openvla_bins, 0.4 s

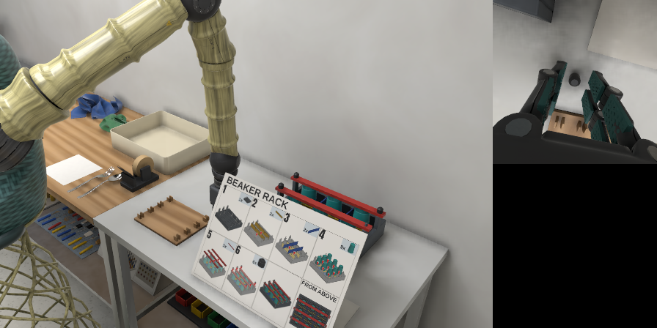R -66 186 1449, -2 87 50, -65 37 -67, 35. Camera 926, 2 -87 -50

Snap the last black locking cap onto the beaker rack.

127 137 133 128 128 128 79
